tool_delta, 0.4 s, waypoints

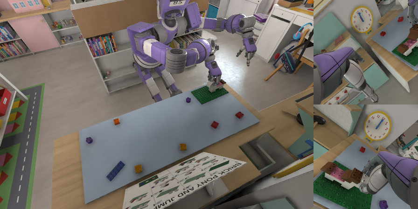R 319 634 701, -1 100 1, 41 1 -91, 30, tips 13 22 124, 23 67 125, 6 68 124, -10 43 56. L 551 592 856, 0 100 0, -26 0 97, 71, tips 15 12 123, 15 -104 124, 6 -44 74, -10 -41 66. Base. Camera 753, -4 77 64, 100 5 0

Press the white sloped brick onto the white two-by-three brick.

R507540468500500497521t501491500i500513500m500512501r500497506 L500500500500500500501t500500500i500498500m500500500r500500500 B500500500
